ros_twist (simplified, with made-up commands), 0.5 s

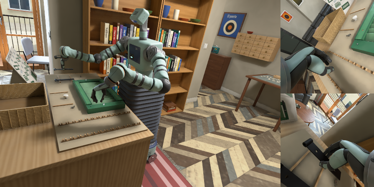R 597 -389 103, -1 2 -100, 0 -100 -2, 21, tips 14 22 104, 20 55 105, 5 55 105. L 525 394 164, -1 1 -100, -94 34 1, 12, tips 12 -27 104, 20 -51 105, 6 -52 105. Base. Camera 795 1190 600, -51 -76 -40, -85 50 13

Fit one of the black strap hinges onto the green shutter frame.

right_twist: {linear: {x: -0.004, y: 0.009, z: 0.007}, angular: {x: -0.01, y: 0.00, z: 0.00}}
right_gripper: {position: 0.006}
right_thumb: {thumb_x: -0.001, thumb_y: 0.002, thumb_z: 0.000}
right_index: {index_x: 0.000, index_y: 0.000, index_z: 0.000}
right_middle: {middle_x: 0.000, middle_y: 0.000, middle_z: 0.000}
left_twist: {linear: {x: -0.005, y: 0.010, z: -0.002}, angular: {x: 0.00, y: 0.00, z: 0.00}}
left_gripper: {position: 0.012}
left_thumb: {thumb_x: 0.000, thumb_y: 0.000, thumb_z: 0.000}
left_index: {index_x: 0.000, index_y: 0.000, index_z: 0.000}
left_middle: {middle_x: 0.000, middle_y: 0.000, middle_z: 0.000}
cmd_vel: {linear: {x: -0.126, y: 0.195}, angular: {z: -0.003}}
